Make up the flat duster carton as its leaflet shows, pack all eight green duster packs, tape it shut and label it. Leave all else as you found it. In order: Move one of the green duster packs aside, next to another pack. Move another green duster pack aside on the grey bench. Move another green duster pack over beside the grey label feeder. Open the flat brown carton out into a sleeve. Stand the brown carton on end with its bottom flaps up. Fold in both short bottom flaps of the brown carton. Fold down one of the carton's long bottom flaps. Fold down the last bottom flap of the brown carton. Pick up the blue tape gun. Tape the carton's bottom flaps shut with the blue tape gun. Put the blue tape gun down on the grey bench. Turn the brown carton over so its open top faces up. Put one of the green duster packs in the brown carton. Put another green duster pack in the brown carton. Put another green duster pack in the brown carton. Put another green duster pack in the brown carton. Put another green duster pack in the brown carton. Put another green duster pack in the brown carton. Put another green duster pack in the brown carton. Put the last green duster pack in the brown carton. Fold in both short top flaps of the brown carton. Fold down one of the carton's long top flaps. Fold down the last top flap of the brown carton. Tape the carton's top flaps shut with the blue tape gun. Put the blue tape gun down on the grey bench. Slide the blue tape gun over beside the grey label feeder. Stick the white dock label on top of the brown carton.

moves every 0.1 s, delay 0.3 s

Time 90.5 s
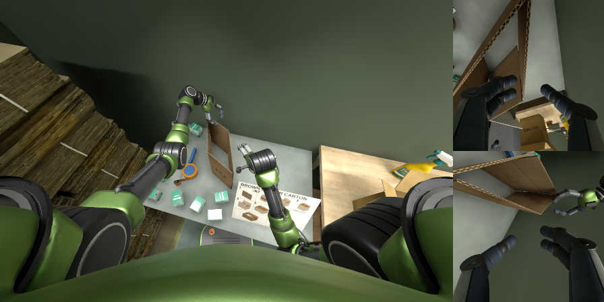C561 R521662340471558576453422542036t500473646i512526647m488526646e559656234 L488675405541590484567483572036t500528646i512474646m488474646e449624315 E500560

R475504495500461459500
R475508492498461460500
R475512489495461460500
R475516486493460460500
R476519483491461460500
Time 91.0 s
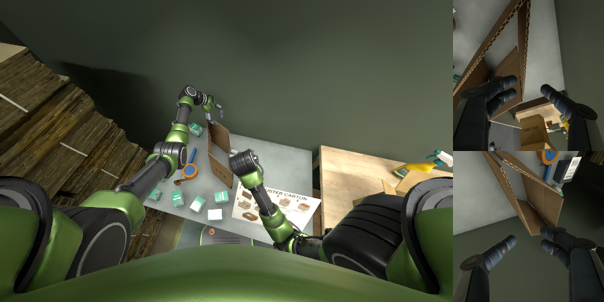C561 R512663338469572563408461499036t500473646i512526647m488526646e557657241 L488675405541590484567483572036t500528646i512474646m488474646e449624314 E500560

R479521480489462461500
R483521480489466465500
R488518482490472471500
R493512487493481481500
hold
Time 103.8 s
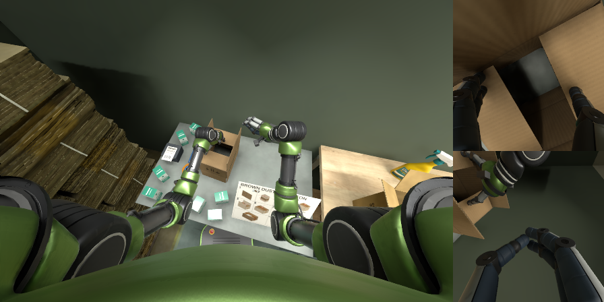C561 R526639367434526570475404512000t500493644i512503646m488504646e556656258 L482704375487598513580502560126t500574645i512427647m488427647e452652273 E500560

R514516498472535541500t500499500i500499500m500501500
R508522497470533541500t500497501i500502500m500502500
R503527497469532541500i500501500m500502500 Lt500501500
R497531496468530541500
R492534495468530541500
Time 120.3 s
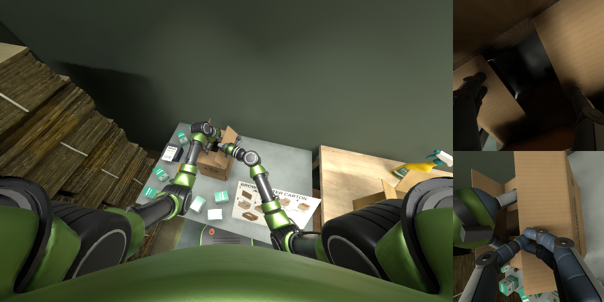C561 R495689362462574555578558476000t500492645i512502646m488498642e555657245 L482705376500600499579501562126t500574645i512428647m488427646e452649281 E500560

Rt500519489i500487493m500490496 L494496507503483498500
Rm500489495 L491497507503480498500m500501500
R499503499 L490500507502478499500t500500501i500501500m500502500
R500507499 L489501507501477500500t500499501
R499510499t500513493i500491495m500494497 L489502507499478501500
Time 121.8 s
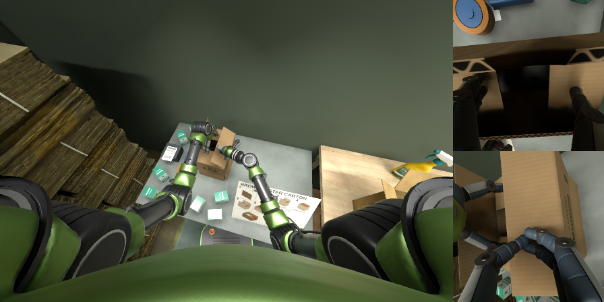C561 R494696363462575554578558476000t500492644i512502645m488498642e555657246 L477704381500600500544500590126t500575646i512426647m488427646e452649281 E500560

Rt500500499i500499500
Rt500499500
R498506500m500509504 Lt500498501
R497509500 Li500501500
R495512501
R495514501
R494514501
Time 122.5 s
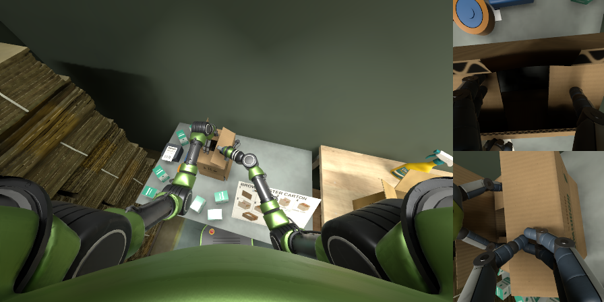C561 R494697362462574555578558476000t500491644i512502645m488497642e555657246 L477704381500600500544500590126t500574645i512427646m488427647e452649281 E500560

R495514501 L499500499m500500499
R495513501 L499490499
R496511501 L499476499i500501501
R496509500 L499458499m500499500
R497508500 L499444499t500496500i500505500m500505500
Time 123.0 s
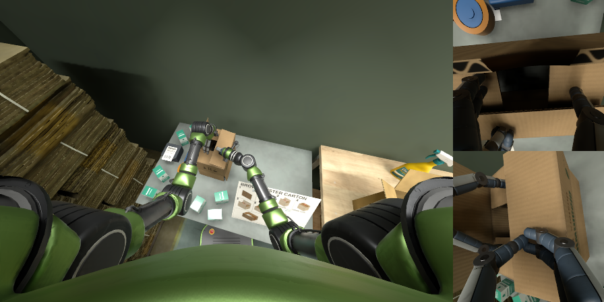C561 R492700363462575554578558476000t500491644i512502645m488498642e554657247 L477704381500600500544500590126t500574645i512427646m488427647e452649281 E500560

Rm500508504 L497435500t500489500i500512500m500513501
L495434499500502500500t500489499m500513500
Rt500499500m500509504 L497443492500511502500t500490500i500511500m500512500
L500455484501523503500t500490500i500511500m500511500
Rm500510504 L500466476503535506500t500498500i500501500m500502500
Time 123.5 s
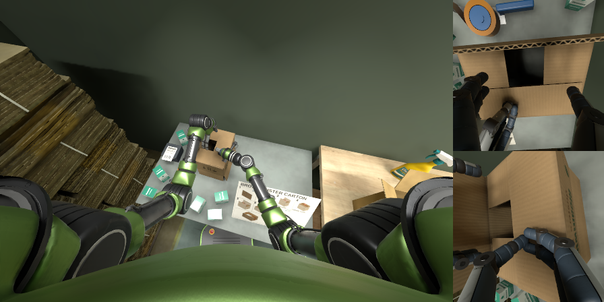C561 R491703363462575554578557476000t500491644i512502645m488498642e554657248 L477691381500600500544500590123t500570646i512431647m488430647e452648282 E500560

L495473471506543509500t500489501i500507501m500507501
L487481471510547511500t500497500i500504500m500503500
L479489473514548513500t500497499i500503499
L473497475518547514500t500500499i500502499
L469504477521546514500t500491500i500505500m500507500
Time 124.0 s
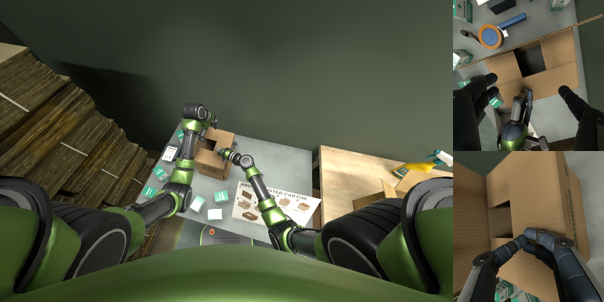C561 R491703363462575554578557476000t500490644i512502645m488497642e554656249 L476671376496600503564501576094t500557646i512444647m488446647e452648282 E500560

L469511477524544514500t500499500i500501500m500500499
L469517477525541513500m500499500
L474527475525538510500
L480535475524534505500
L491540477519527498500
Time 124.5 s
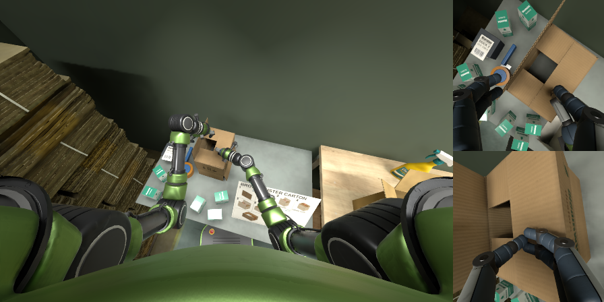C561 R491703364462575554578557476000t500490644i512502645m488497642e554656249 L465669366488593534598506518079t500548646i512451647m488452647e447654267 E500560

L500540480513519493500
L504529487507511493500
Rt500499500 L504517493
Rm500511504
L501503499500501499500
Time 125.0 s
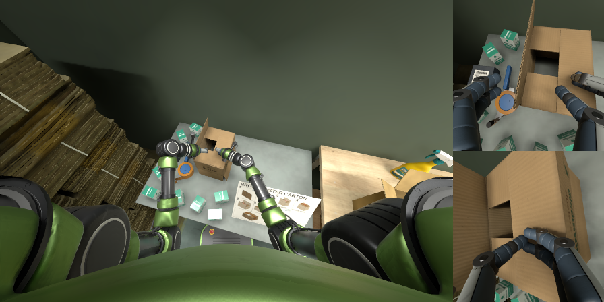C561 R491703364462575554578557476000t500490644i512502645m488497642e554657249 L459682358505579562597512478084t500551646i512450647m488449647e445657244 E500560

L500501500
hold
hold
hold
hold
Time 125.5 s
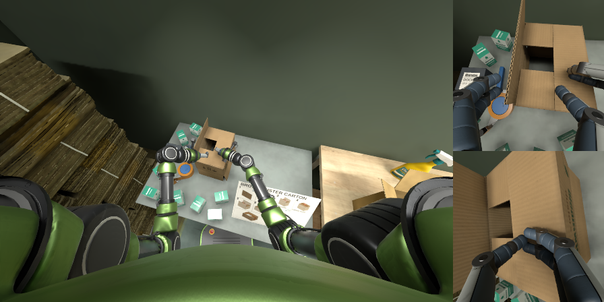C561 R491703364462575554578557476000t500489644i512502645m488497641e554657249 L460686356511577563596508473084t500551646i512450647m488449647e445657241 E500560

L500500501
hold
hold
L500500501
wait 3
L506499499
L511498498
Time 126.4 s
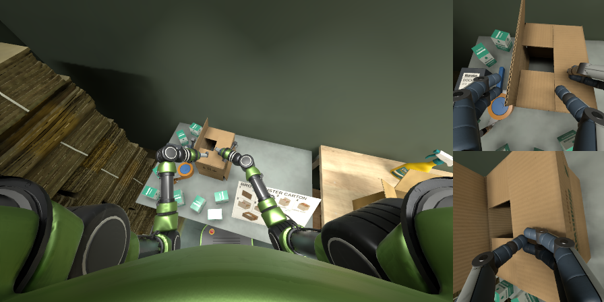C561 R491703364462575554578557476000t500489644i512502645m488497641e554657249 L460686357511577563596508473084t500551646i512450647m488449647e445657242 E500560

L514498497
L514499497
L517502496
L519505495
L521509494
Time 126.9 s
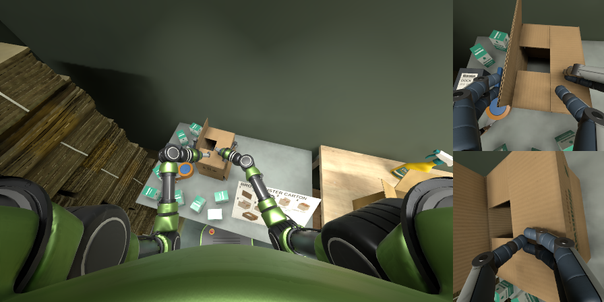C561 R491703364462575554578557476000t500489644i512502645m488497641e554657249 L463686356511577563596508473084t500551646i512450647m488449647e445657241 E500560

L521512494m500503500
L520516495i500503500m500505500
Rm500510504 L518519495m500508501
L515522496m500510501
L512524497i500504501m500512501
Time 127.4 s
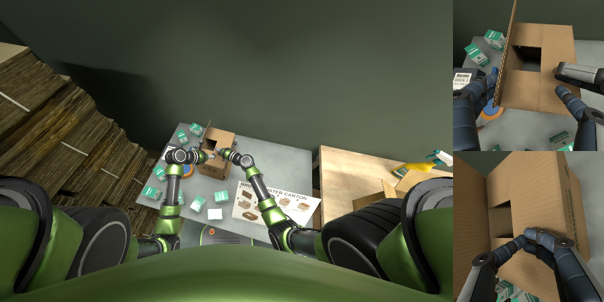C561 R491703364462575554579557476000t500489644i512502645m488498642e554657249 L470688355511576564596509474089t500551646i512447646m488443646e445656239 E500560

L509526499m500513501
Rt500501500 L506527500i500501500m500513501
L503527500i500499500m500511502
R499505500m500509504 L500525501
R499498500 L499522501
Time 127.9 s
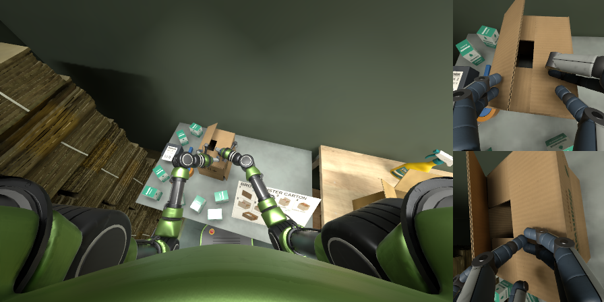C561 R491703364462575554579557476000t500489644i512502645m488498642e554657249 L475695354510576564596510474084t500551646i512451647m488448645e444656238 E500560

R500490499m500510504 L498517502
R502477499t500496501i500504501m500513505 L498512502m500503501
R505467498t500490501i500511501m500517504 Lm500501501
R505470499t500488501i500515501m500516502 Lm500499501
Ri500513501m500511501 Lm500497501
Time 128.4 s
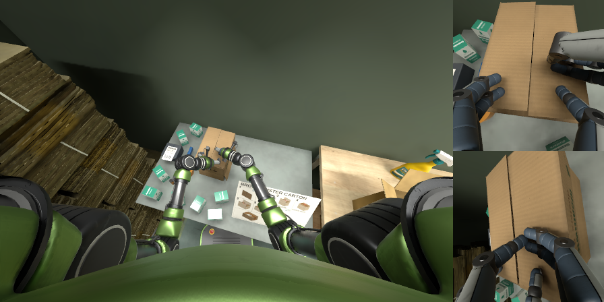C561 R491702364462575554579557476000t500490644i512502645m488504644e554657249 L476701354511576564596509473082t500552645i512450647m488456647e444656237 E500560

Rt500496500 Lm500496501
Ri500504500m500501500 Lm500495501
Rt500501501 Lm500494501
Rm500499500 Lt500498501m500492501
Lm500492500
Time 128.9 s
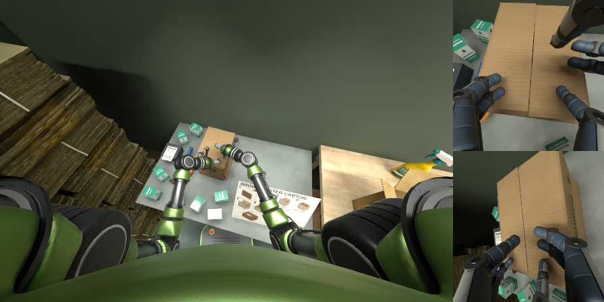C561 R492693363462575554578557476023t500478645i512517647m488520647e554657247 L476702354511576564596508473082t500552645i512450647m488456647e444656238 E500560

Rt500501500m500499500 Lm500491500
R500500501m500499500 Lm500491499
R500500502 Lt500501500m500491499
Rt500502500m500499500
Lm500493500
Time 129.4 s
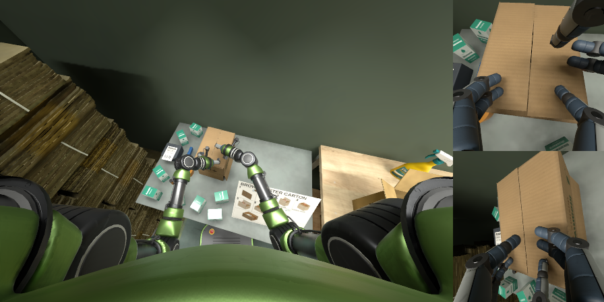C561 R492693363462575555578557476022t500479646i512518647m488520647e554657247 L476702354512576564596508473082t500550646i512450647m488452647e444656238 E500560

Rt500501500 Lt500501500
Lt500502500m500495500
hold
Lm500497500
R501496500 L501507500
R505488499 L504507499m500498500
R508480498 L508507498
R511475497 L510507497t500502500m500499500
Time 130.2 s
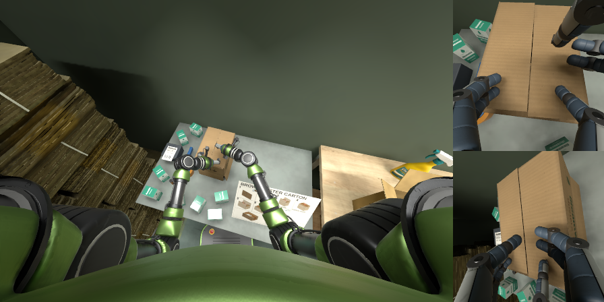C561 R492693364462575555578557476020t500481646i512518647m488519647e554657248 L476702354512576564596507473085t500551645i512450647m488447646e444656238 E500560

R510478498 L509507497
R507485499
R503493500 Lt500503501m500501501
hold
Lt500504501m500502501
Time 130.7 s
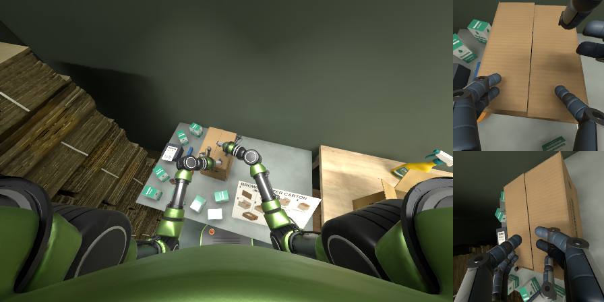C561 R496686363462575555578557476020t500481646i512518647m488519647e555657246 L479702354512576564596507473085t500550645i512450647m488447646e444656238 E500560

R500500500 Lt500504500
Lm500502500
Lm500502500
Lm500502500
R501500500 L500508500
Lm500502501
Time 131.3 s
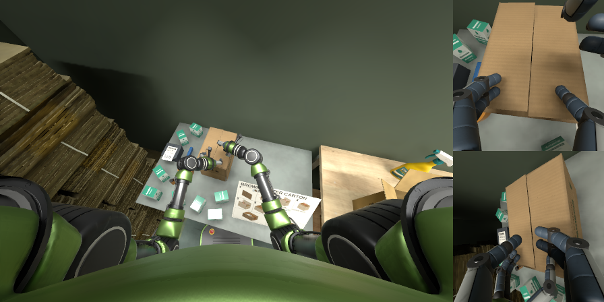C561 R496684363462575555578557476020t500481646i512518647m488519647e555657246 L479701353512576564596507473085t500552646i512450647m488448647e444656237 E500560

hold
Lm500503501
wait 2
R501491500 L500499500t500502500
R501482500 L500491500
R501473500 L500482500
R500471500 L500476500t500501500
R500478499 L500474499t500497500i500502500
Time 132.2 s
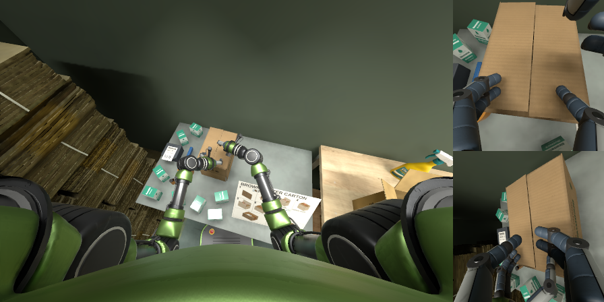C561 R496683363462575554578557476020t500481646i512518647m488519647e555657245 L479701353512576563596508473086t500552646i512450647m488449647e444656237 E500560

L500472499t500490500i500506500m500507500
R500494498 L500470499t500492500i500504500m500504500
L500468499t500493500i500503500m500504500
L500463499t500504500i500495500m500497500
L500459499i500495500
